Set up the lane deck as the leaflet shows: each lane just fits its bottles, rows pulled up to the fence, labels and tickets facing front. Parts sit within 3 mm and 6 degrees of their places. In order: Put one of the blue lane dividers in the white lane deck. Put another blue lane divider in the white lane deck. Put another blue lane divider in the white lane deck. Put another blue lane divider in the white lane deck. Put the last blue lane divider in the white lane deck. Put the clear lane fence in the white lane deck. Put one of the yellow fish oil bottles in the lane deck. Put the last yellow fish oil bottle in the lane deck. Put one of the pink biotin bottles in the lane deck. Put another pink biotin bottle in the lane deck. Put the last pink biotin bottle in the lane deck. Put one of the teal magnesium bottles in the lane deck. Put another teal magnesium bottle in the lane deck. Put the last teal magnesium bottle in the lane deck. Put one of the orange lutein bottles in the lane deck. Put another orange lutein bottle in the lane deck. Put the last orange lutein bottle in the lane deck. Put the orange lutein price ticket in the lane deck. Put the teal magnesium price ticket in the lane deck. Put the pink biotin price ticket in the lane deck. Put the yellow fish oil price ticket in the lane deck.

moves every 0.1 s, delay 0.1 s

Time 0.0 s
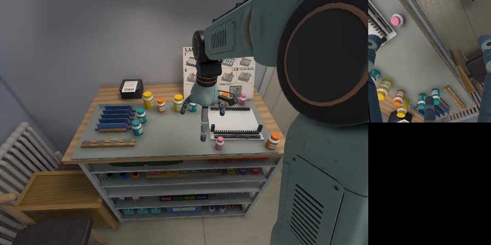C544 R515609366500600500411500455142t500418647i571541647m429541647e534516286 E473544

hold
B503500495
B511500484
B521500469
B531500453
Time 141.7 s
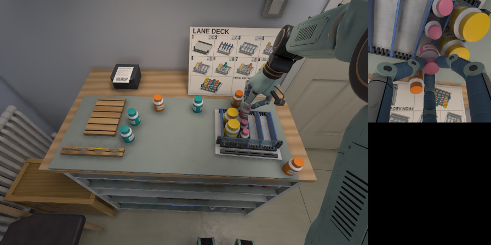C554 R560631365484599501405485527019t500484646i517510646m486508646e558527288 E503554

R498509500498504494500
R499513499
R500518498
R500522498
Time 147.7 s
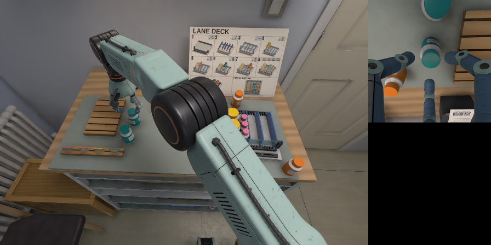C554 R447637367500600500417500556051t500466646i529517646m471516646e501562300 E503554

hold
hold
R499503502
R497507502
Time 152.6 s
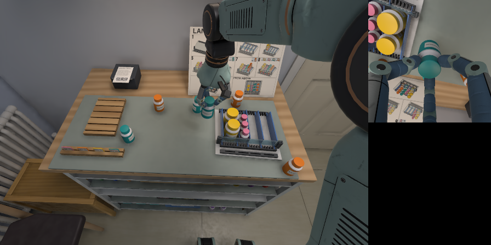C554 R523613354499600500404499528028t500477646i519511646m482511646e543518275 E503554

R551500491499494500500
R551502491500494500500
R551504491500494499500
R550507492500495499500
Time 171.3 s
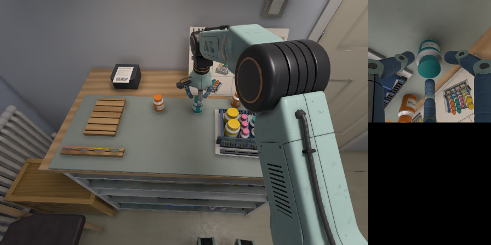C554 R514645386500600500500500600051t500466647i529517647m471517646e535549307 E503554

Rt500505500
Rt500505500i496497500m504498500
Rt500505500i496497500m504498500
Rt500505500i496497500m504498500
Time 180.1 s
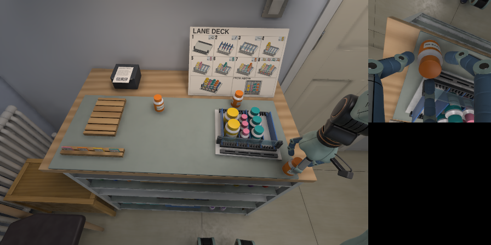C554 R595644313500600500402500520052t500466646i529517647m471517646e564515265 E503554

Rm504498500
Rt500505500i495497500m504497500
Ri495497500m504497500
Rt500505500i495497500
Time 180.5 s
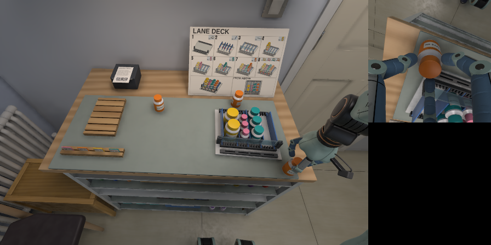C554 R595644313500600500402500520041t500472646i524514647m475515646e564515265 E503554

Rt500505500i495497500m504498500
Ri495497500m504498500
Rt500499500i499500500m504498500
Rt500502499i496497498m503498499
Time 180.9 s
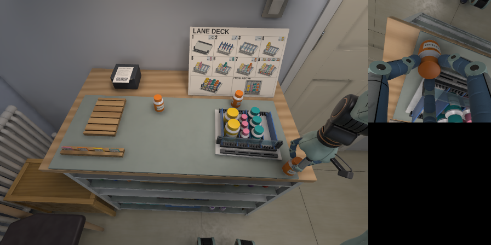C554 R595644313500600500402500520031t500477647i520511647m479512647e564515265 E503554

Rt500508497i490494495m508495496
Rt500512496i485492493m512493494
Rt500509497i488494495m509495496
Rm509495496
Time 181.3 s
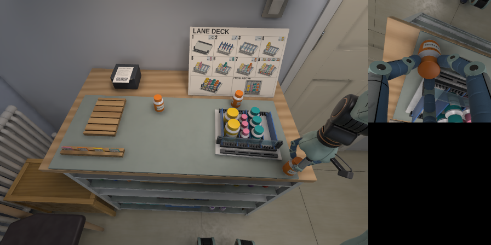C554 R595644313500600500402500520029t500477646i519511647m480511646e564515265 E503554

hold
hold
R500492500
R499484502
R497476508
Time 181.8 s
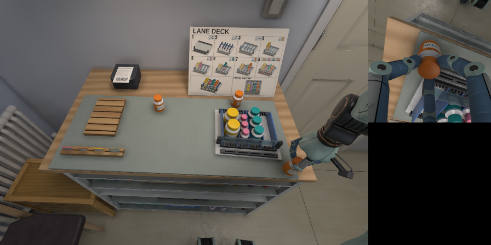C554 R595643313500600500402500520028t500478646i518511647m480511646e563514264 E503554

R493471516500501500500
R489472527500502500500i490493495
R485476536500503500500t500509496i488492494m511494495
R483482542500503500500t500511496i487491493m513493494
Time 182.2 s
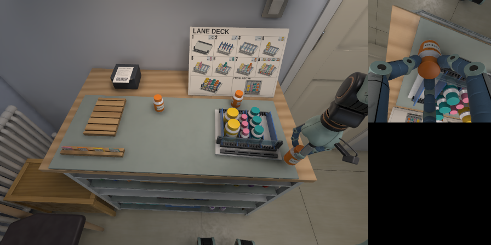C554 R592631320500600500402500522028t500478646i518511647m480511646e560512261 E503554

R483488543500502501500t500512495i485490492m514492493
R484495539500502501500
R487500533
R491505522
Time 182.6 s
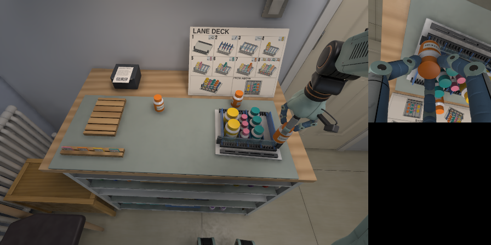C554 R585626338500600499403500526028t500478646i518510647m481511646e560516269 E503554

R495509512
R498507505501501500500t500510496i487492494m511493495
Rt500508497i490493495m509494496
hold
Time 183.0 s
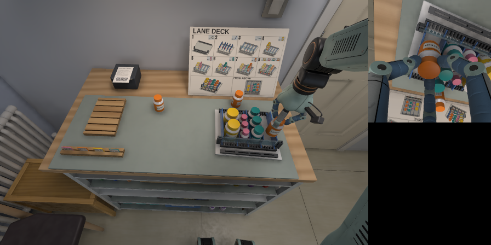C554 R582629345500600500404500527028t500478646i518510647m480511646e560518274 E503554

hold
R498501498
R496504497500500499500
R496508497
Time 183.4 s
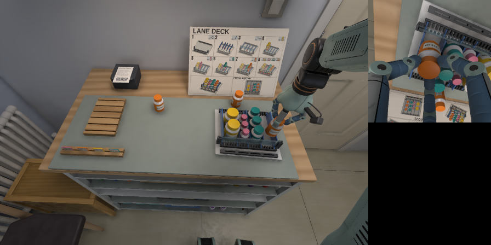C554 R582629344500600500404500527028t500477646i518510647m480511646e560518274 E503554

R498512498
R500518498
R501522498
R500519498
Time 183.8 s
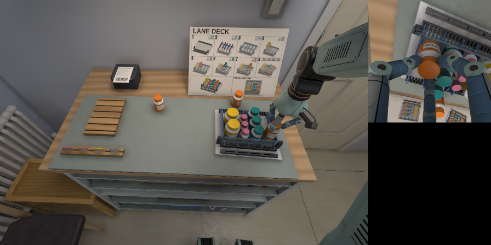C554 R581634343501600500404501527028t500477646i518510647m480511646e560519276 E503554

R500514498t500509496
R500510499
R500505500
R500502500t500508497
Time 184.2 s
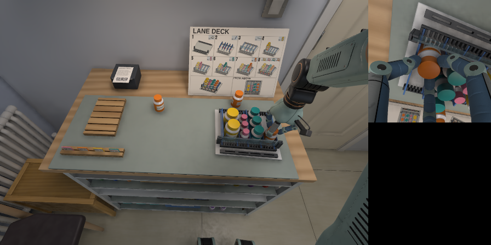C554 R581641343501600500404501527028t500477646i518510647m480511646e561521279 E503554

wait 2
Rt500504498i495496498m505497498
Rt500501500i499500500m501500500
Rt500498500i502501500m498501500
Rt500496500i503502500m496502500
Rt500493500i508504500m494503500
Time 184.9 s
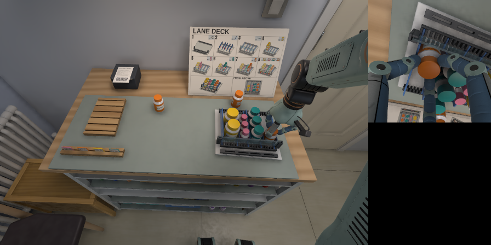C554 R581642343501600500404501527031t500476647i520511647m479512646e561521279 E503554

Rt500494500i507504500m494503500
Rm497502500
Rt500499500i501501499
hold
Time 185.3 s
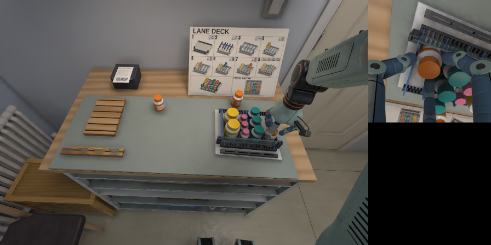C554 R581642343501600500404501527045t500469647i527515647m474515646e561521279 E503554

hold
R500491500
R499483502499501500500t500497500i503502500m497502500
R495479510499506500500
R491481520499512500500
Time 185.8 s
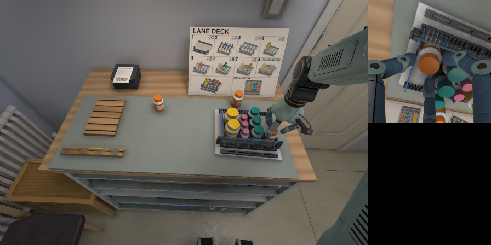C554 R581638343501600500404501527046t500469647i527515646m473515646e561520278 E503554

R490486527498522500500
R489492529498531501500
R489495529498535502500
R489496528498536502500
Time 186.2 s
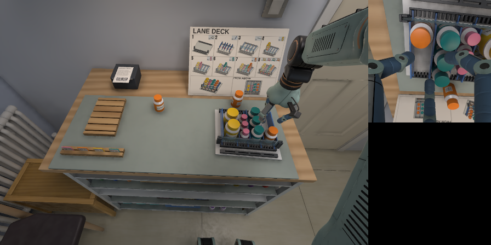C554 R576632353500600497417502556051t500466647i529517646m471517646e560523282 E503554

R489498528499537502500
R489499528500537502500
R489500528500536503500
R489500528500537503500
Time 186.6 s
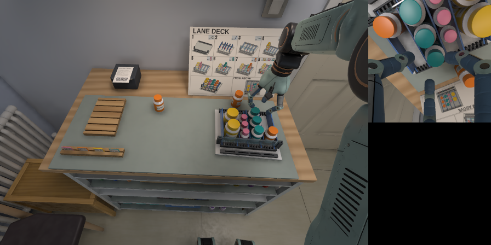C554 R571630365495600496458501591051t500466647i529517646m471517646e560529290 E503554

R489501528500537503500
R488502527500537503500
R489504527501536503500
R489505527502536502500
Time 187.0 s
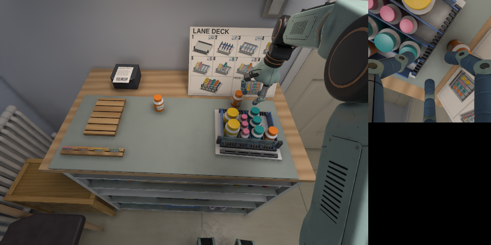C554 R566631378490599500512502599051t500466647i529517646m471517646e560536298 E503554

R489507527502531502500
R489509527501525502500
R491511521501515501500
R494511514501507500500
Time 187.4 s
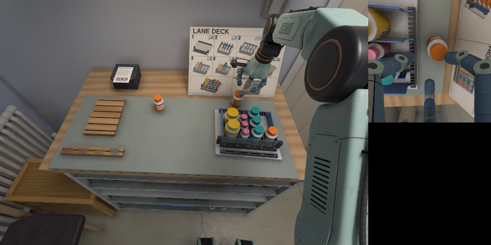C554 R562634390488599506556502583051t500466647i529517646m471517646e559543304 E503554

R498506506
R500502502
hold
hold
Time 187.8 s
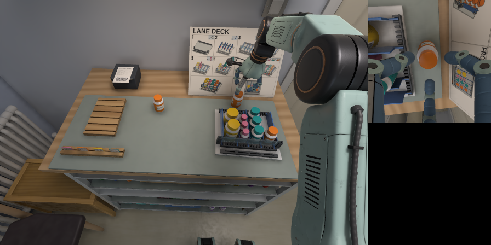C554 R560637394489599508561501579051t500466647i529517646m471517646e558546307 E503554

R500508500
R500516500
R500518500
R500514500
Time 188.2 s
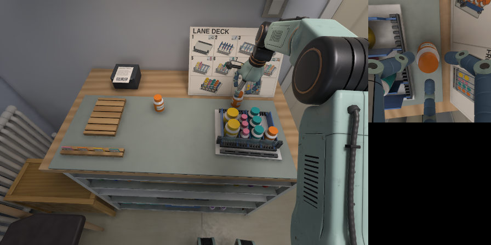C554 R560641394489599508561501579051t500466647i529517646m471517646e558548307 E503554

R500508500
hold
hold
Rt500505500i496498500m504498500
hold
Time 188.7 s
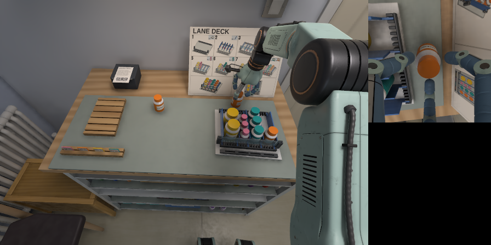C554 R560644394489599508561501579051t500466647i529517646m471517646e558549308 E503554

Rt500505500m504498500
Rt500505500i496498500m504498500
Rt500505500i496498500m504498500
Rt500505500m504498500
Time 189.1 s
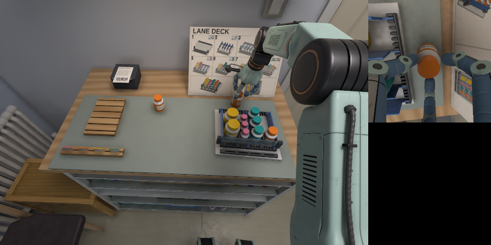C554 R560644394489599508561501579040t500473647i524514646m476514646e558549308 E503554

Rt500505500i496498500m504497500
Rt500505500i497498500m504497500
R500501500t500503500i497498500m504497500
Rt500501500i500499500m501499500
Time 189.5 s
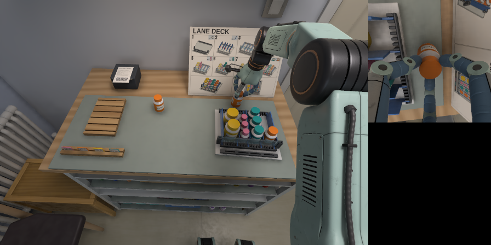C554 R560644394489599508561501579031t500478647i521512646m479512647e558549308 E503554

Rt500505498i495497498m506496498
Rt500510495i489494495m511493494
Rt500514494i485492493m515491492
hold
Rt500512495
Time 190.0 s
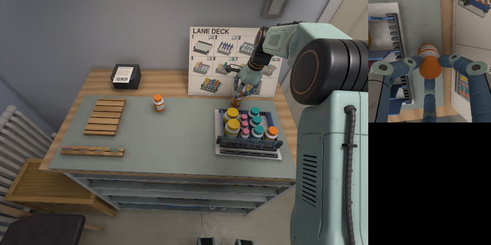C554 R560644394489599508561501579028t500479646i520512646m480512646e558549308 E503554

hold
R500500500
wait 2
R500491500
R500481500
R502470497500495500500
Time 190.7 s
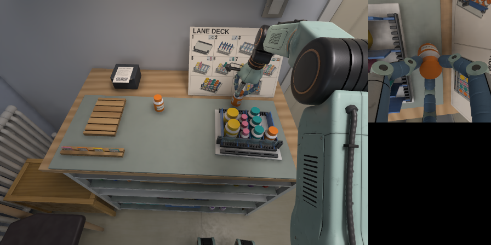C554 R560642394489599508561501579028t500480646i520512646m481512646e558548308 E503554

R504463493500489500500
R507464488500478500500
R511470483500468500500
R513477480499464499500
